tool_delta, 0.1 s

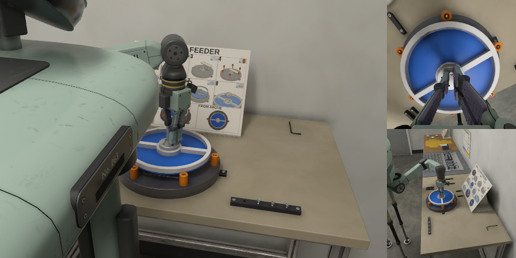R -39 487 912, 0 100 0, 73 0 -68, 9. Base. Camera 589, 2 45 89, 100 -4 0

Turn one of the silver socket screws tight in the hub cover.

R503497500500500559497 B500500500
